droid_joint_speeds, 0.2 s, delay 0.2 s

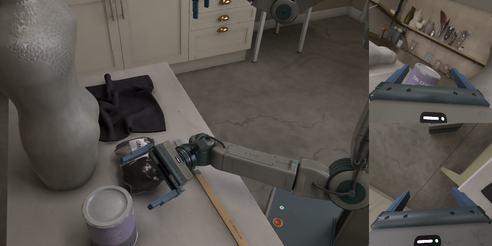R joints 48 0 68 0 -116 0, 725 -239 184, 0 0 -100, 0 100 0, 110. L joints 0 25 88 -79 -68 -58, 528 618 155, 37 91 21, 81 -42 41, 110. Torso joints 916. Camera 247 1005 756, 30 -68 -67, -91 -41 1

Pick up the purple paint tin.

[0.00, 0.00, -0.01, 0.00, 0.00, 0.00, 0.00, -0.56, 0.58, 0.17, 0.23, 0.63, 0.12, 0.00, 0.000]
